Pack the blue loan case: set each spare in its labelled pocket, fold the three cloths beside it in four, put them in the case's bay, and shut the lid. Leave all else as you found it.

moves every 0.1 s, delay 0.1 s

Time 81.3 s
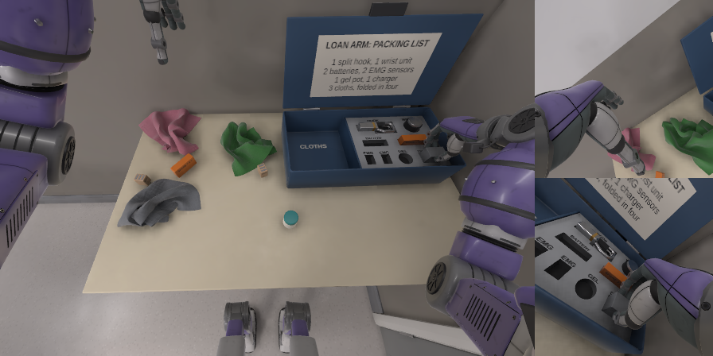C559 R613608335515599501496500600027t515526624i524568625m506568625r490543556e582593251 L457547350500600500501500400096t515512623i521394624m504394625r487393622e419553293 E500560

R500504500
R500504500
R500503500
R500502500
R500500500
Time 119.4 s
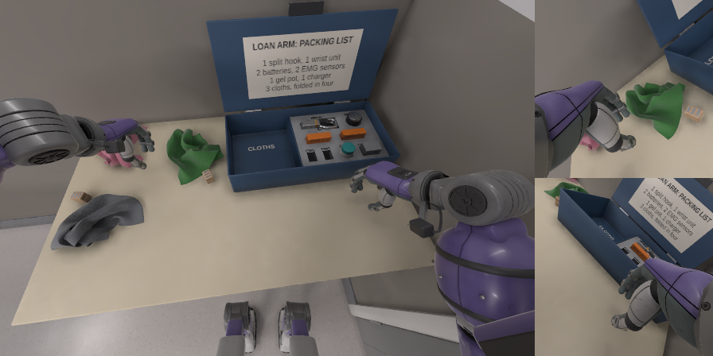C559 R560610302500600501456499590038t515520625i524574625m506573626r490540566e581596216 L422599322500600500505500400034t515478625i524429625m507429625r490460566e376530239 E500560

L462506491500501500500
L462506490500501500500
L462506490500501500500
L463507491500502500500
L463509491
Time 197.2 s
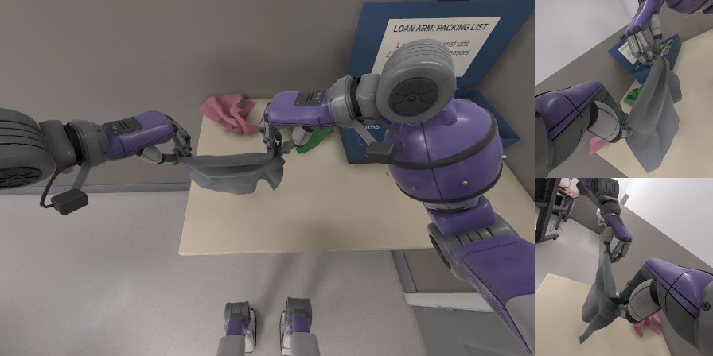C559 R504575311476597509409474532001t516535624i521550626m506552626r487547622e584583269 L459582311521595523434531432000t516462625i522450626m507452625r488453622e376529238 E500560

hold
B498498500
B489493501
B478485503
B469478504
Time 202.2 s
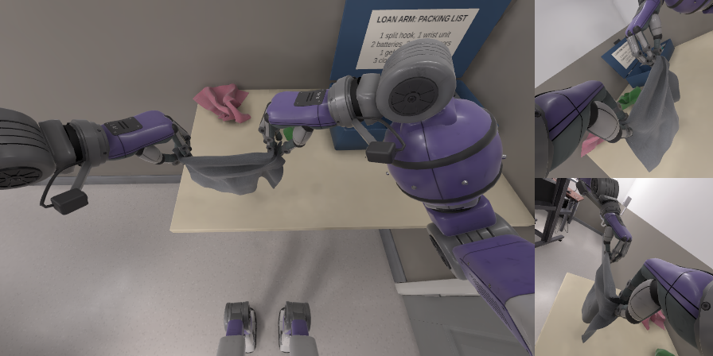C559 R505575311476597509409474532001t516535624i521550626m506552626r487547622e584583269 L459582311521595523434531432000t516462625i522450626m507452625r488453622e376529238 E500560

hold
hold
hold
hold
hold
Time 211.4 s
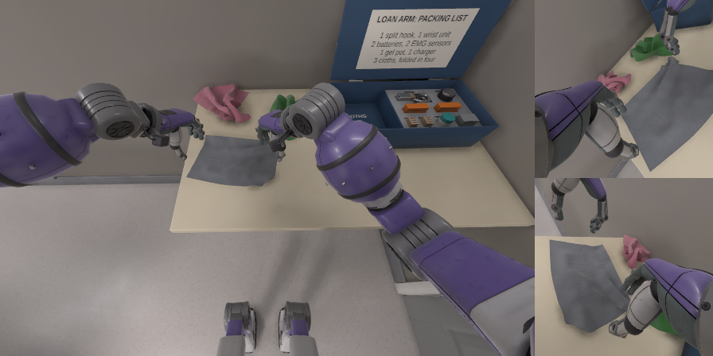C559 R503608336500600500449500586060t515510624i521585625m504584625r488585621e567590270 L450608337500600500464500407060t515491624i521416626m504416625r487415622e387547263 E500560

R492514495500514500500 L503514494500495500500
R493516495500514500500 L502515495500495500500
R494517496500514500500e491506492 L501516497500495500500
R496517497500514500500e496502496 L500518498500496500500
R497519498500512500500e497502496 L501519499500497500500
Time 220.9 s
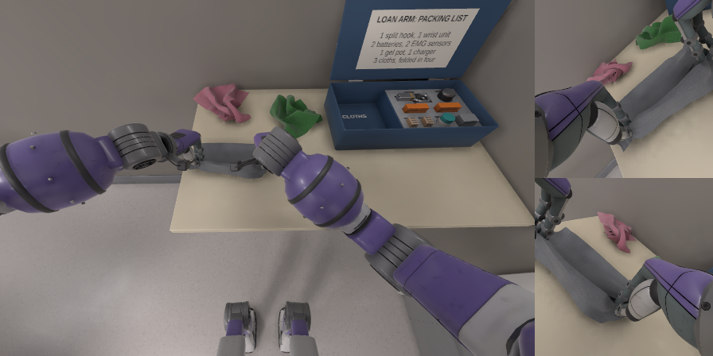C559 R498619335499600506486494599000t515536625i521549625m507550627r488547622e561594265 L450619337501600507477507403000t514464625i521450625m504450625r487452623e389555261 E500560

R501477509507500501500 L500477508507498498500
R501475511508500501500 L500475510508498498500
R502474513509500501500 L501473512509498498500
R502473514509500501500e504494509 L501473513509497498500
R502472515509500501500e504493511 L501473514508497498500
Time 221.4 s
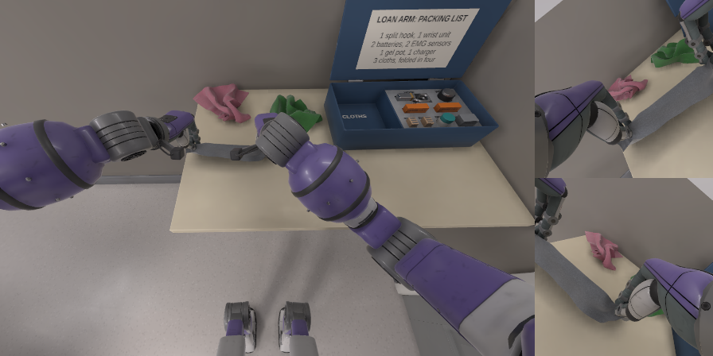C559 R499605342497598521486479597000t515536625i521549625m507549627r488547622e562592269 L451605343504598521481522404000t514464625i521450625m504450625r487452623e387552260 E500560

R501473515509500501500 L500473515508498499500
R501474516508500501500 L500474515508498499500e500494504
R501476516507500501500 L501475515507498499500
R502476517506500501500 L501476515506498499500
R502476517506500501500 L501476516506498499500
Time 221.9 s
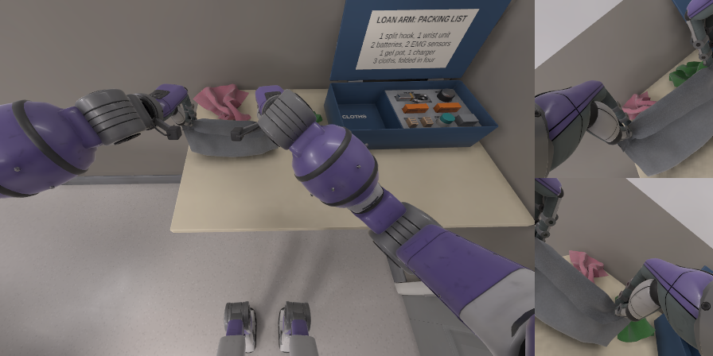C559 R499591351495594534487465593000t515536625i521549625m507549627r488547622e562588274 L451591351505594534485535407000t515464625i521450625m504450625r487452623e388550262 E500560

R501477517506500501500 L501477516506498499500
R501477518506500501500 L501476518506498499500
R501478518505500501500 L500478518506498499500
R501478519505500501500 L501479518506498499500
R501479519506500501500 L501479518505498499500
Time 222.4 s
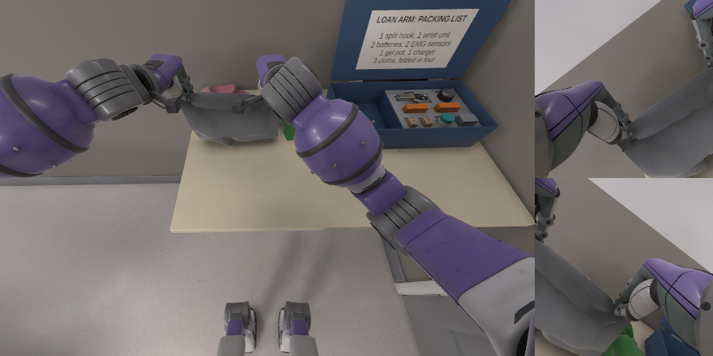C559 R500579361493590543487456589000t515536625i521549625m507549627r488547622e560583280 L451579361505589544489545411000t515464625i521450625m504450625r487452623e390550267 E500560

R501482517505500501500e501490512 L500482517505498500500
R501485514504500500500e504489511 L501485514504499500500
R501490510503500500500e505491509 L501490510503499500500
R501494506e503495505 L500493505
Re501499501
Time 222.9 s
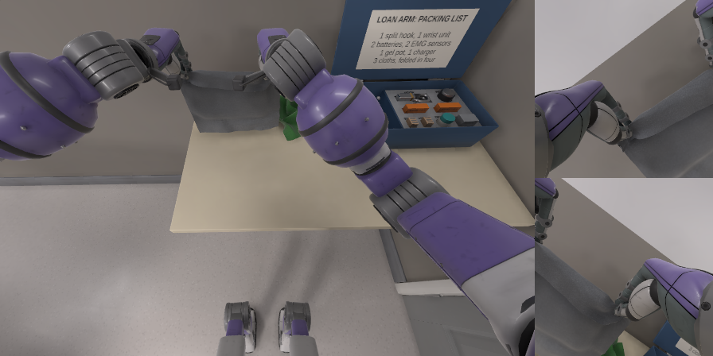C559 R500572368493587549488451586000t515536625i521549625m507549627r488547622e561579285 L452571367504587550491550414000t515464625i521450625m504450625r487452623e392550270 E500560

hold
L500501500
hold
hold
hold
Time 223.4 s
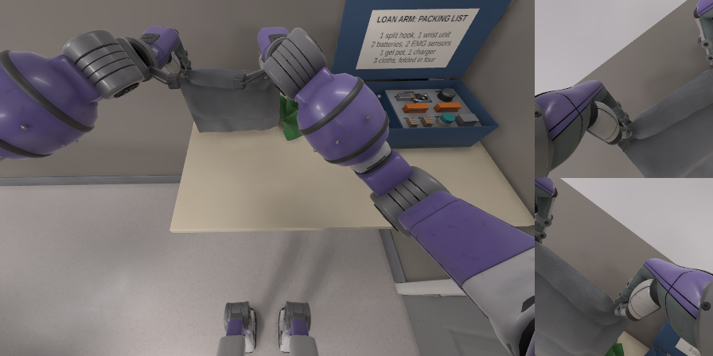C559 R500572368493587549488450586000t515536625i521549625m507549627r488547622e561579285 L451572367504587550491550414000t515464625i521450625m504450625r487452623e392550270 E500560

hold
hold
hold
hold
hold
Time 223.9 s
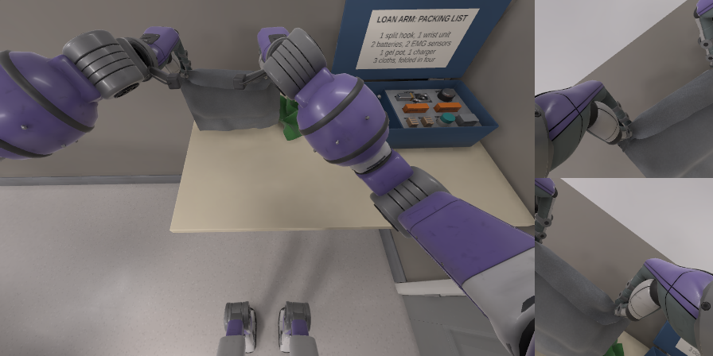C559 R500572368493587549488450586000t515536625i521549625m507549627r488547622e561579285 L452572367504587550491550414000t515464625i521450625m504450625r487452623e392550270 E500560

hold
hold
hold
hold
hold
hold
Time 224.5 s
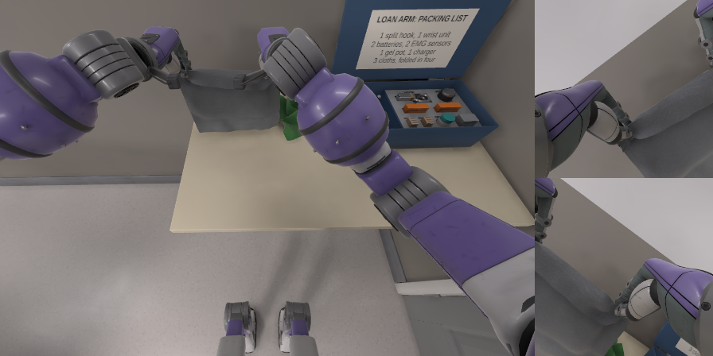C559 R500572368493587549488450586000t515536625i521549625m507549627r488547622e561579285 L452572367504587550491550414000t515464625i521450625m504450625r487452623e392550270 E500560

hold
hold
hold
R500504499 L500504499
R500508498 L500508498
R500512497 L500512497e498501497
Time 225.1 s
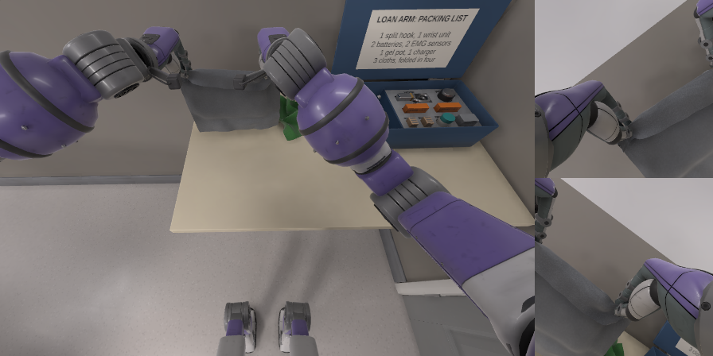C559 R500573368493587549488450586000t515536625i521549625m507549627r488547622e561579284 L452573367504587550491550414000t515464625i521450625m504450625r487452623e392551270 E500560

R500514495 L500514496
R500515494 L501515494
R501516492 L501516492
R501514491 L501513491
R501512490 L500512490499500500500
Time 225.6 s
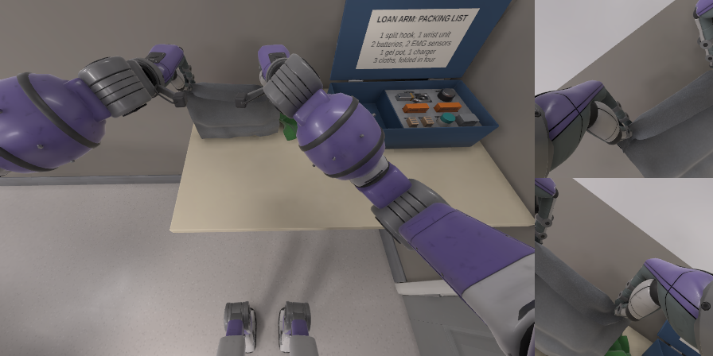C559 R500581364493587549488450586000t515536625i521549625m507549627r488547622e563584279 L452580364504587550491550414000t515464625i521450625m504450625r487452623e391553267 E500560

R500509488499500500500 L500510488
R500508486 L501508486499500500500
R501507484499500500500e506504492 L501507484499500500500
R501508483498500500500 L501507483498500500500
R501508482 L501508482
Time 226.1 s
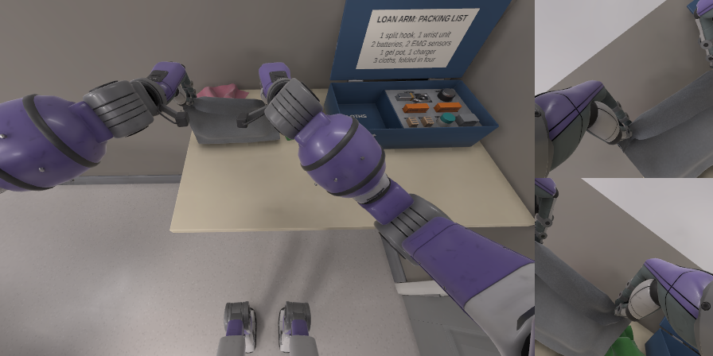C559 R501585357493587548488451587000t515536625i521549625m507549627r488547622e566587275 L452585357504587548492549413000t515464625i521450625m504450625r487452623e389554263 E500560

R501509482 L501509482498500500500
R501509483498500499500 L501510483498500500500
R501510484497500499500 L501510484498500500500
R500512485497500499500 L501512485497500500500
R500514484497500500500 L501514485497500500500
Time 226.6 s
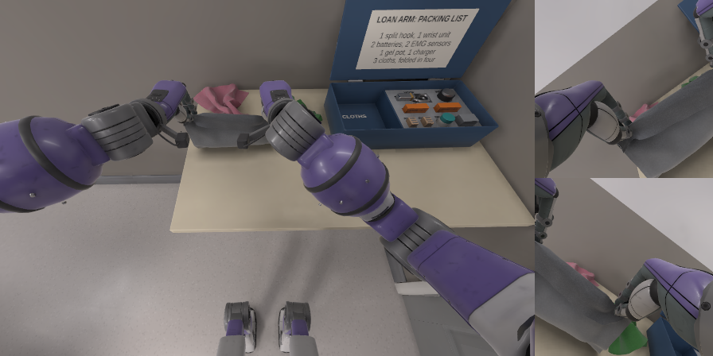C559 R501590348493589545487455588000t515536625i521549625m507549627r488547622e567590269 L453590348504589545492546411000t515464625i521450625m504449625r487452623e387555258 E500560

R501515484497500500500 L500516484497500501500
R501515484497500499500 L500516484497500501500
R501516484497500499500e505504490 L501516484497500500500
R501517484497500500500e506504489 L501517484497500500500e497500495
R501518484497500500500e505505488 L501517484496501500500
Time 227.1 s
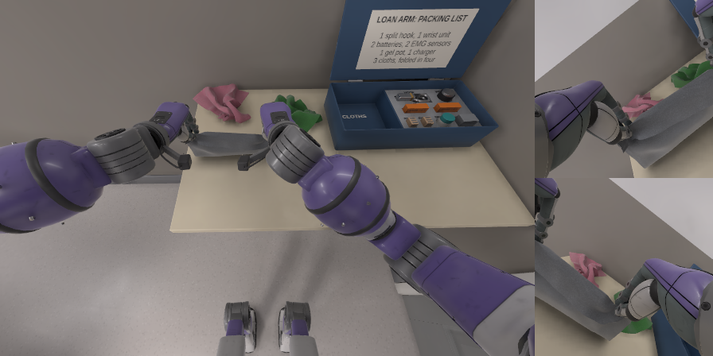C559 R502599339494592540487460591000t515536625i521549625m507549627r488547622e570593262 L453598339504591540491541409000t515464625i521450625m504449625r487452623e386556255 E500560

R500517485497500499500e503505488 L501517484496500500500
R500517484497500499500e503504488 L501517484497500501500
R500516484497500500500 L501516485497500501500
R501516485497500500500 L500516485497500500500
R500515485496500499500 L500515485497500500500
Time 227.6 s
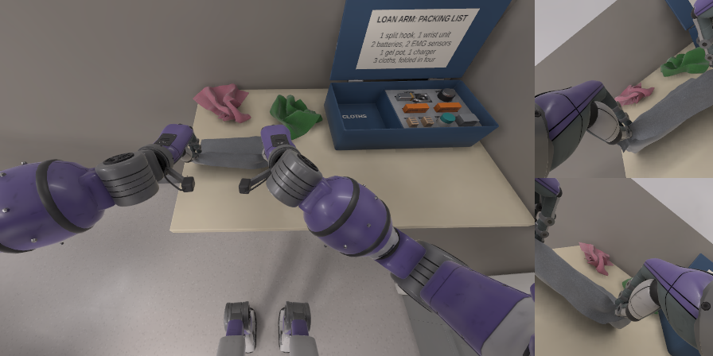C559 R502608330495594535487465593000t515536625i521549625m507549627r488547622e571595256 L454607330503594535491535407000t515464625i521450625m504449625r487452623e386557252 E500560

R500515485496500499500 L501515484496500500500
R500514485497500500500 L501514485496500501500
R501513486497500500500 L500514486497500501500
R501514485497500499500 L500514485497500500500
R500514485497500499500 L500514485497500500500
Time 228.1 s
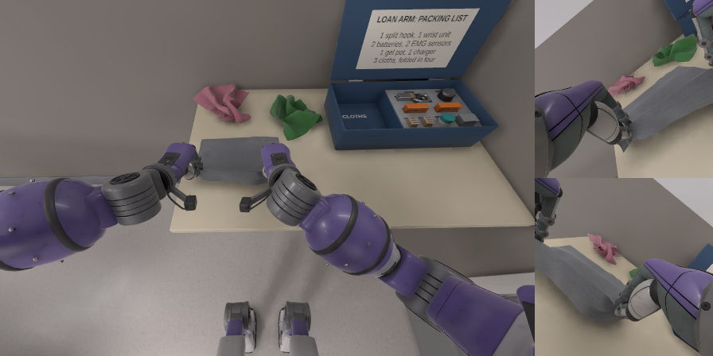C559 R502615322495596529486471595000t515536625i521549625m507549627r488547622e572597250 L454615322503596529491529405000t515464625i521450625m504449625r487452623e385559248 E500560

R500514485496500500500 L501514485497500500500
R500513486496500500500 L501513486496500500500
R500513486497500499500e504500492 L501513486496500501500
R500512487497500499500e504500493 L500512487497500501500
R501512488497500500500e503501493 L500511488498500500500
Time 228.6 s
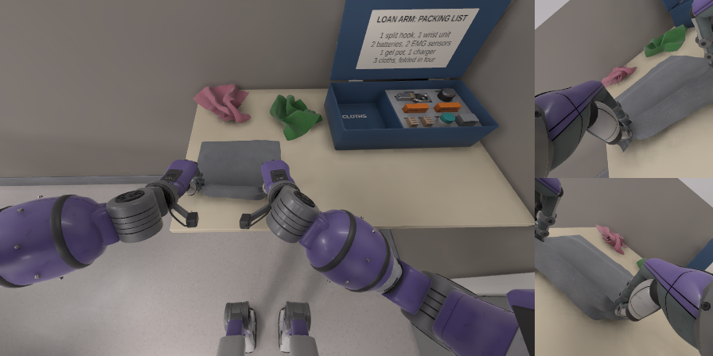C559 R502623315497597524486476596000t515536625i521549625m507549627r488547622e574598245 L454622314502597523490523403000t515464625i521450625m504449625r487452623e386560246 E500560

R500509490498500500500 L500509490498500500500
R500505493499500500500 L500506493498500500500
R500503496499500500500 L500503496
hold
R500501500 L500500500
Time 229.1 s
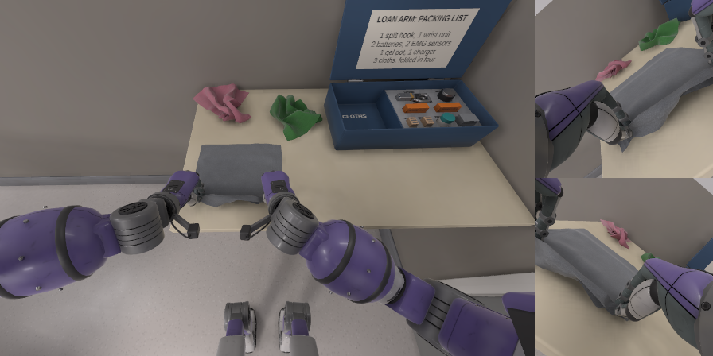C559 R503626310497598520486479597000t515536625i521549625m507549627r488547622e574598243 L454626310502598520490521403000t515464625i521450626m504449625r487452623e385561245 E500560

hold
hold
R500500497t504535484i498483492m498488493 L500500498t504468486i498520491
R500500495499500500500t502522490i499493496m498497496r499508501 L500500495t503480492i499509496m500500498r500493500
R500500494t500498498i500514501m497515500r499524503 L500500493499500500500t501503499i500488501m500489500r499482501
R500500494t499480500i500523501m497530501r498532501 L500500494t501519500i500472501m500477501r499475500
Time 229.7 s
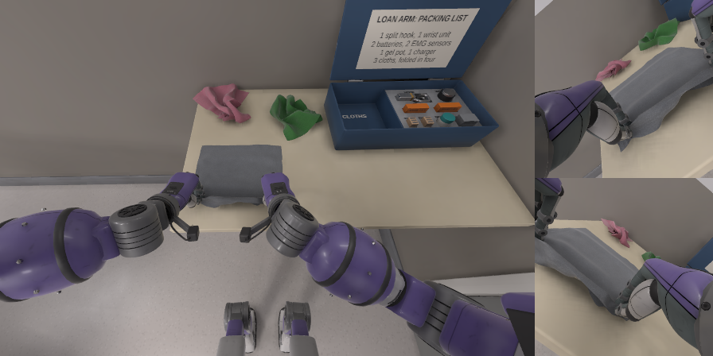C559 R502626309497598520486480597001t515537624i521553625m506553626r487556623e574598242 L454626308502598520490520403001t514463624i521449626m504446625r487445623e385560244 E500560

R500500495499500499500t500474500i500525500m498524499r500521499 L500500495t501524500i500472500m500473501r500476499
R500499496t500479500m499512498r502509498 L500500495499500501500i500481499m500481500r501486498
R500500496499500500500t500488499i500510499m500506498r502504498 L500500496t500508500i500492499r501492499
R500501496t500494500 L500500497499500500500m500498500
R500501497499500500500t500495500i500502500m500503500 L500500497t499501500
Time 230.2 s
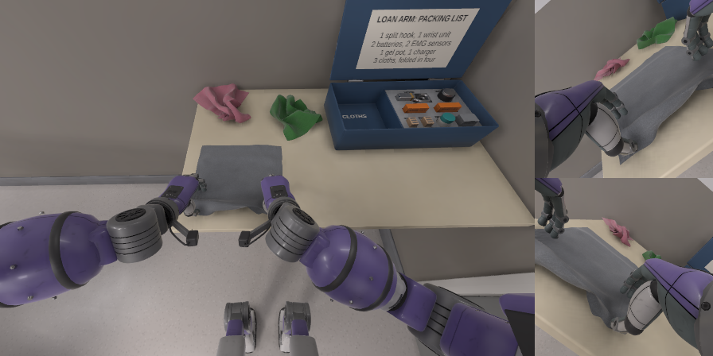C559 R503626306497598518486481597050t515514624i521579625m504579625r488579622e574599240 L454626306501598519490519402050t515485624i521421626m504420625r487421622e385560243 E500560

R500501497 L500500498
L500500499499500500500
R500500499499500500500t500498500 L500499499
R500498500t500499501 L500497500499500500500
R500495500499500500500 L500495500498500500500t500499500
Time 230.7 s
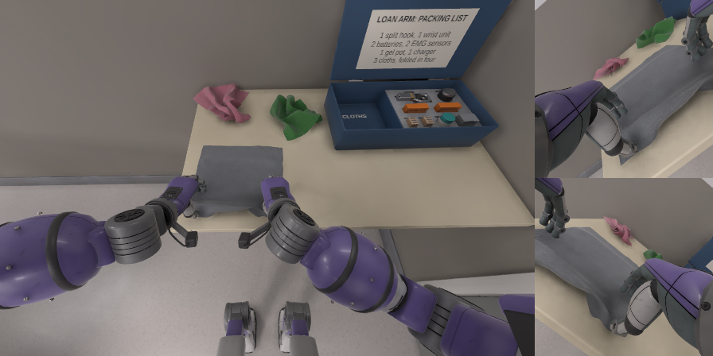C559 R503625305497599517486483598053t515511624i521579625m504580625r488579621e574599240 L454625305502599517490517402051t515486624i521420626m504420626r487420622e385559243 E500560

R500491501498500500500t500502501 L499492501
R501488502t500503500 L499488502498500501500
R501488503498500499500 L500487503498500500500
R500487504497501499500 L500487504497499500500
R500487510497501500500e493498516 L499488509497499500500e500494511
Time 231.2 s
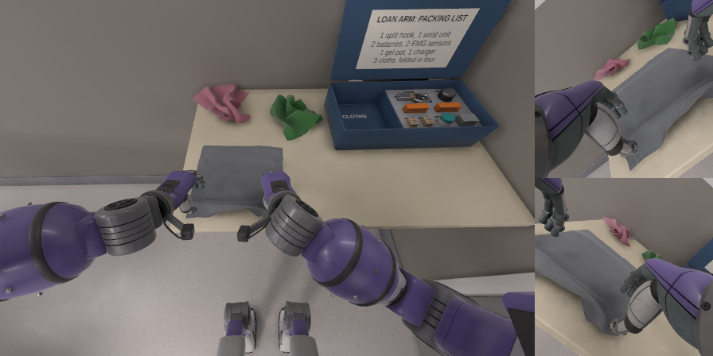C559 R503620306498599513486487598050t515514624i521579625m504580625r488579621e572599244 L454619306501599513491513401050t515485624i521420626m504420626r487420622e384557245 E500560

R500488515496502500500e492497519 L500488515496499500500
R501489521496502499500e489497521 L499489521496498501500
R500488523496502499500e488497522 L500489523496498501500
R500493514 L500493515
R500497505
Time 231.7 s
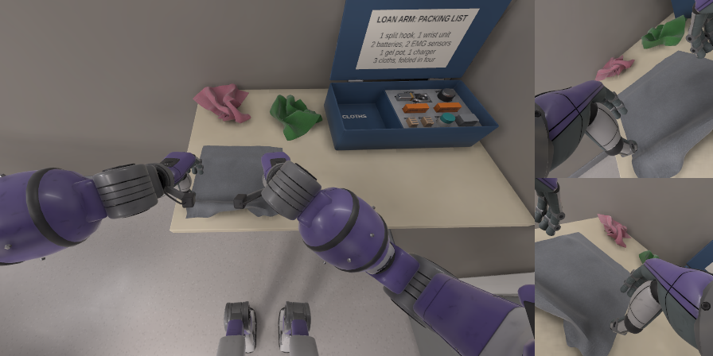C559 R503614315499600506489494599050t515514624i521579625m504579625r488580621e567597254 L454614315500600507493507400050t515485624i521420626m504420626r487420622e385556252 E500560

hold
hold
hold
hold
hold
R500501500 L501501500
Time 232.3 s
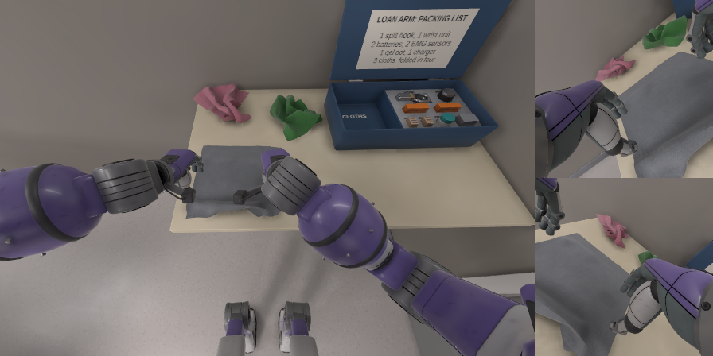C559 R503614315499600507489493599050t515514624i521579625m504579625r488580621e567597254 L454614315500600507493507400050t515485624i521420626m504420626r487420622e385556252 E500560

hold
hold
hold
R501503503499501500500 L500503503499499500500
R502507507499502500500 L500507507
R502510510498504500500 L501510511498499500500
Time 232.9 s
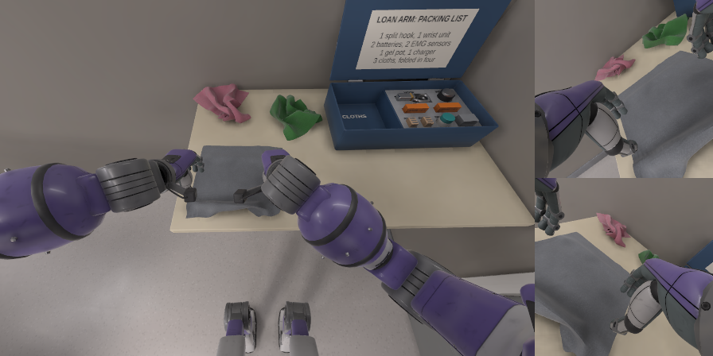C559 R503616317499600506491494599050t515514624i521579625m504579625r488580621e567597254 L454616317500600506494506400050t515485624i521420626m504420626r487420622e386557253 E500560

R503512512498505500500 L501512513498499500500
R502514512497505500500 L502514514497499500500
R502514511497505500500 L501514513497498500500
R501513508498505500500 L501513510498498500500
R501511505498504500500 L500511506498499500500
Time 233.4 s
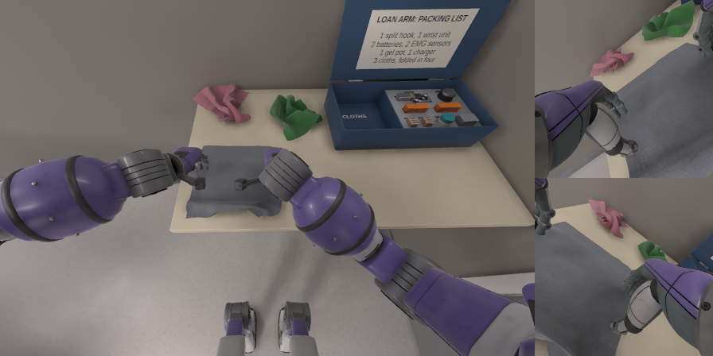C559 R504623322500600501500499600050t515514624i521579625m504579625r488580621e564598255 L455623323500600501497501400050t515485624i521420626m504420626r487420622e390561257 E500560

R500510502 L500511503
R500509502 L500509502
R500509501 L500509501
R500507501 L500507501
R500505501 L500505500
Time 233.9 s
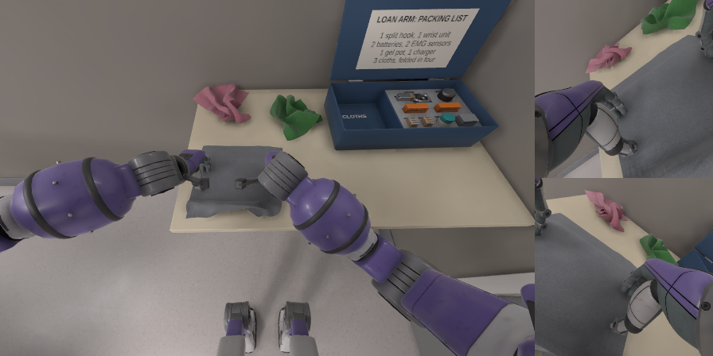C559 R504627323500600500501500600050t515514624i521579625m504579625r488580621e563598254 L455627324500600500497500400050t515485624i521420626m504421625r487420622e392564258 E500560

R500504500 L500503500
hold
Rm500501501 L500503499
hold
Ri500501500 Li500501500
Lt501501500
Rt500501500
L500504500
Ri500501500
L500503499m501499500
Rm501502501
hold
Li501500499
R500503500 Lt501500500
hold
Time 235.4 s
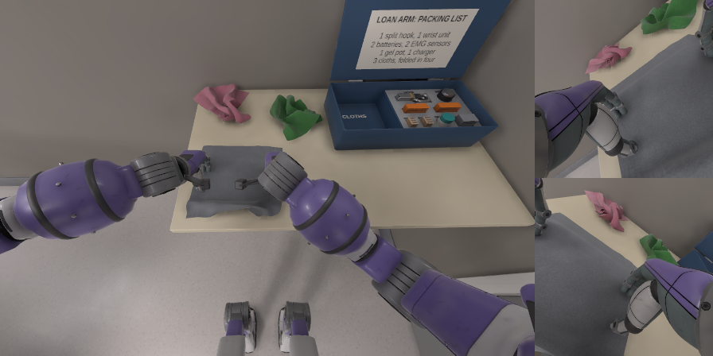C559 R504628324500600500501500600050t515514624i521580625m504579625r488580621e563598255 L455628324500600500497500400050t515486624i522421625m505421625r487420622e392564258 E500560

Rt501502500 Lt501500501m499499501
Rt500504500i500497500m500499501r500497500 Lt500497501i499502501m499502501r500503500
Rt500505500i500495500m500496500r500495500 Lt500495500i499504501m499504500r500505500
Rt500505500m500495500 L499504499m500505500
R500504499t500505500i500495500r500495500 Lt500494500i500505500m500505500r500505500
Ri500495500m500496500r500495500 Li500505500m500505500r500505500
Rt500504500i500495500m500496500 Lt500496500i500505500m500505500r500505500
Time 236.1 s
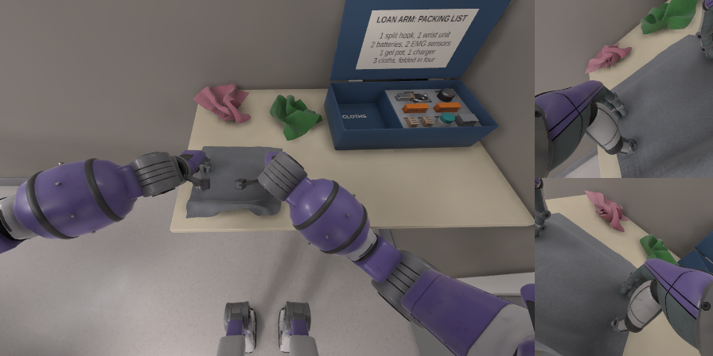C559 R504628324500600500501500600041t515518624i521574625m504574625r488573621e563598255 L455627324500600500497500400041t515482625i521426625m504426625r487426622e392564258 E500560

R501503500t500505500i500495500m500496500r500495500 L499503500t501495500i500505500m500505500r500505500
Ri500495500m500496501r500496500 Lt501494500i500505500m500505500r500505500
Rt500505500i500495500m500496501r500496500 Li500505500m500505500r500505500
R500504499t500505500i500494500m500496500r500496500 Lt500494500i500506500m500505500r500505500
R500504499t500506500i500494500m499495500r500496500 L500504500t500493500i500506500m500505500r500505500
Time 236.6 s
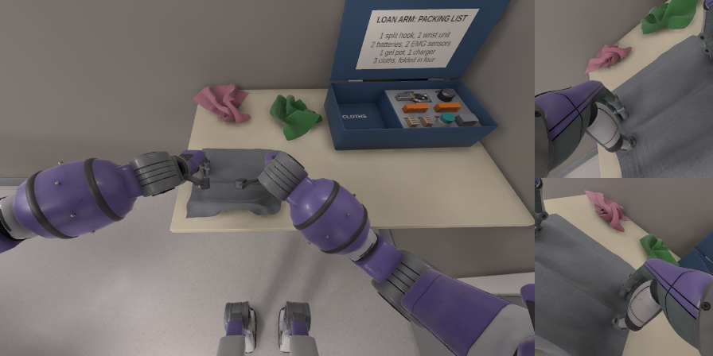C559 R504627324499600500501500600031t515522625i521568626m505568625r488567621e563598255 L455627324500600500497500400030t515478625i521432626m504433625r487434622e392564258 E500560

Rt500506500i500493500m499495500r500496500 Lt500493499i500506499m500505500r500505500
Rt501507499i500493499m500495500r500496500 Lt500497499i500507499m500505500r500505500
Rt501507499i500493499m500495500r500496500 L499503499i500506500m500505500r500505500
Rt500506500i500494500m500495500r500496500 Lm500504500r500505500
Ri500495500m500496500r500495500 L499503499i500505500m500504500r500505500
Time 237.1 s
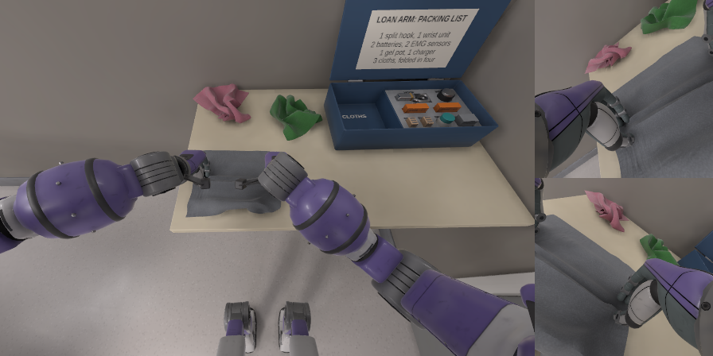C559 R504628323499600500501500600015t515529624i521559625m504560625r488561621e563598254 L455627324500600500497500400017t514473624i521441626m504441625r487442622e392564258 E500560

R501503499t500504500i500495500m500496500r500495500 Li500506499m500505500r500506500
Rt500506500i500494500m500495500r500495500 L499504499i500506499r500506500
Rt500506500i500494500r500495500 Li500505500m500504500r500506500
Rt500506499i500493498m500495500r500495500 Li500504500m500504500r500505500
Rt500508499i500494498m500495500r500495500 Li500504500m500504500
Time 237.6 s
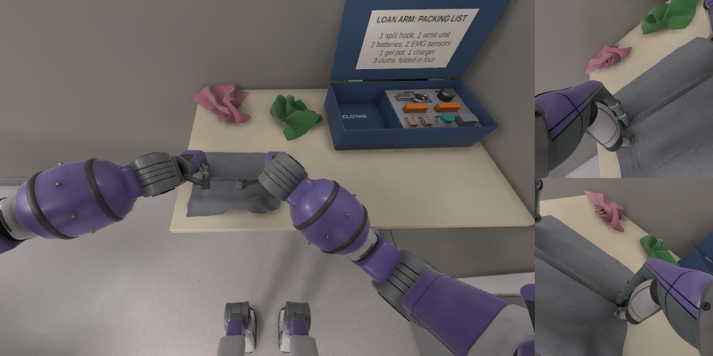C559 R504627323499600500501500600004t515534625i521551626m504554625r488553622e563598255 L455628324500600500497500400011t515473624i521448625m504448625r487451622e392564258 E500560

Rt500503499m500495500r500495500 Li500505499m500504500
R501504500m500495500 Lt500497500i500502499m500500501
Rt501514496i499493498m500497498 L499504499t501485497i499506497m500502499
Rt502525491i498488495m501495497 Lt503473492i498512495m501505497
Rt504534484i498482491m501493495 Lt503468488i498516493m501508496
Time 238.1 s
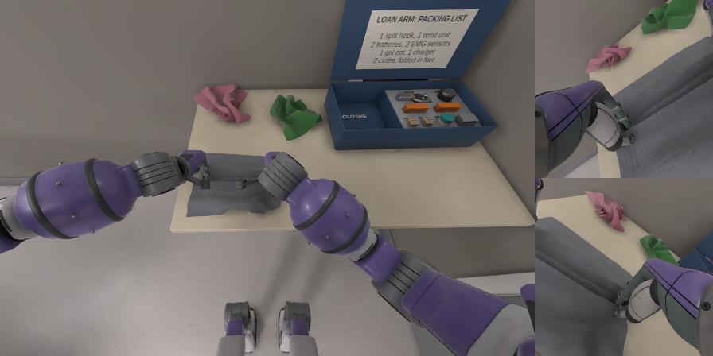C559 R504627323499600500501500600000t515536625i521549625m504549625r488547622e563598255 L455628324500600500497500400003t515470624i521452624m504451624r487453622e392564258 E500560

Rt504531485 Lt503471488i499516492
Lt504471488i500517492m500509496
Rt504529486 Lt503470488
R501504500i499483492
Lt503469487i497517491m502510496
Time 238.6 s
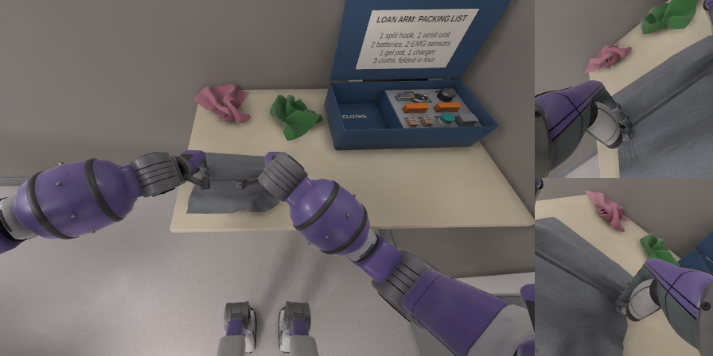C559 R504628323499600500501500600000t515540624i520548625m504549625r488547622e563598254 L455628324500600500497500400000t515466624i521453624m503453625r487453622e392564258 E500560

hold
Rm501491496 Lt503469487i497518491
Rt504529486
hold
Rm499491495 Lt503469486
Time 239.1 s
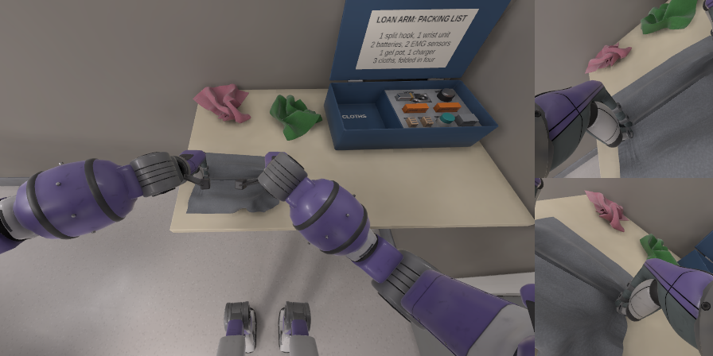C559 R504628324499600500501500600000t515540624i521547625m506549625r488547622e563598255 L455628324500600500497500400000t515466624i521452625m502454625r487453622e392564258 E500560

hold
hold
hold
Rt505529486 L499503499
hold
L499504500
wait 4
L499503499
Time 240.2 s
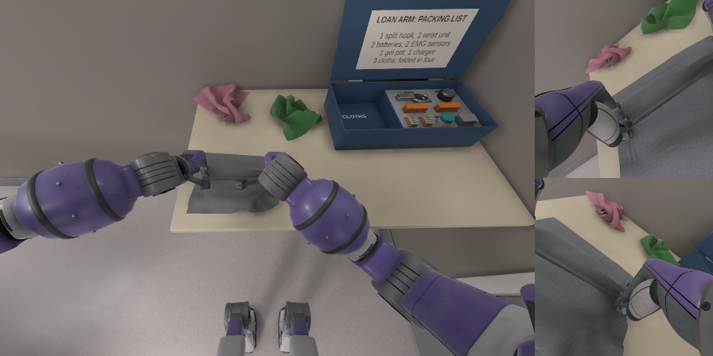C559 R504628323499600500501500600000t514541624i521547625m503549625r488547622e563598254 L455627324500600500497500400000t515466624i521452625m502454625r487453622e392564258 E500560

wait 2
R501501500 L499501500
R502498500501500499500 L499497500501500500500
R502493501 L499492500
R501489500502500500500 L500489500502500500500
R500485501503500500500 L500486501503500500500
R500485501503500500500 L500485502503499500500
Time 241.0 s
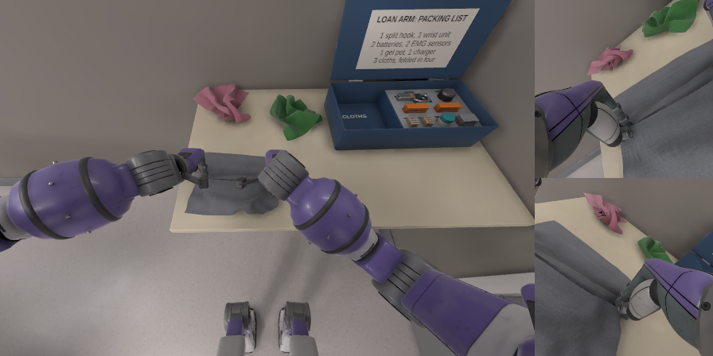C559 R505624324500600502501498600000t514542623i521547625m502549625r488547622e563598255 L455624324500600503497503400000t515465624i521452625m503455625r487453622e391562257 E500560

R500485502502500500500 L500485502502499500500
R500487501502500499500 L501487501502500500500
R500490501 L501490500
R500493500501500500500 L500492501501500500500
R500496500 L500496501
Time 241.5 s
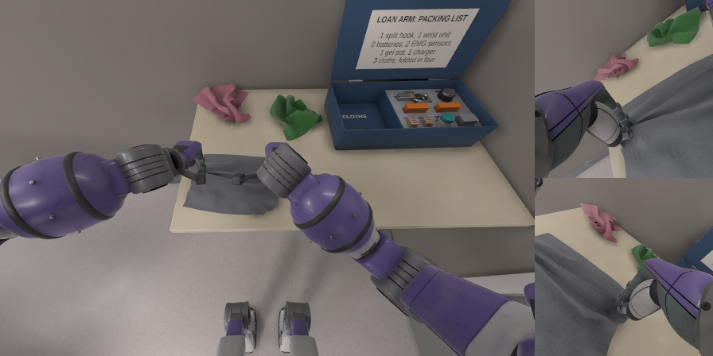C559 R505617324501600506501494600000t514542623i521547625m502549625r488547622e562597256 L455617325500600506497506400000t515465624i521452625m503455625r487453622e390561257 E500560

hold
hold
hold
R501496502501500500500 L500496501501500500500
R502491504503500500500 L501491503503500500500
R502487505504500500500 L502487505504500500500
